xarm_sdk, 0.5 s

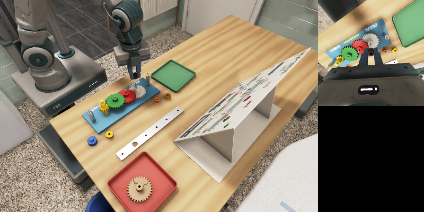R 454 173 115, 0 2 -100, 45 89 2, 16. Base. Camera 885 -177 617, -41 47 -78, 74 68 1
arm.set_servo_cartesian([454.0, 173.5, 114.6, 178.9, -0.4, 153.3])
arm.set_gripper_position(122)
base.move(0.0, 0.0, 0.0)

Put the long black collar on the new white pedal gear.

arm.set_servo_cartesian([451.1, 174.0, 106.0, 179.2, -0.5, 153.4])
arm.set_gripper_position(0)
base.move(-0.1, 0.1, 0.0)
